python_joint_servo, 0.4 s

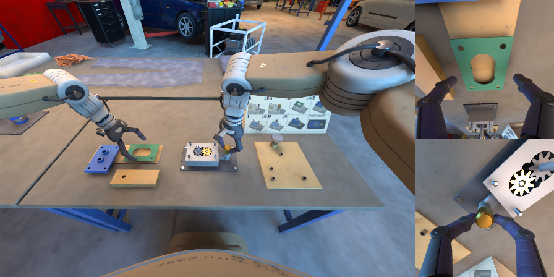R joints 107 -4 -115 67 -72 23 116, 450 -78 75, 0 0 -100, 70 72 0, 24, tips 0 -20 146, 0 20 146. L joints 99 40 -111 72 -63 27 -55, 473 299 44, 0 -35 -94, 100 0 0, 98, tips 0 58 146, 0 -57 147. Torso joints 430. Base. Head 0 48. Camera 108 2 517, 67 0 -75, 0 -100 0
right.servo_j([1.863, -0.072, -2.001, 1.163, -1.248, 0.403, 2.022])
right.gripper.move(0.024)
right.move_thumb(0.000, -0.020, 0.146)
right.move_index(0.000, 0.020, 0.146)
left.servo_j([1.725, 0.700, -1.938, 1.251, -1.105, 0.470, -0.952])
left.gripper.move(0.098)
left.move_thumb(0.000, 0.058, 0.146)
left.move_index(0.000, -0.057, 0.147)
torso.move(0.430)
base.move(0.000, 0.000, 0.000)
head.move(0.002, 0.839)

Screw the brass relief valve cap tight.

right.servo_j([1.820, -0.068, -1.907, 1.113, -1.342, 0.338, 2.860])
right.gripper.move(0.008)
right.move_thumb(0.000, 0.006, 0.133)
right.move_index(0.000, -0.019, 0.125)
left.servo_j([1.728, 0.701, -1.938, 1.252, -1.108, 0.471, -0.951])
left.gripper.move(0.099)
torso.move(0.429)
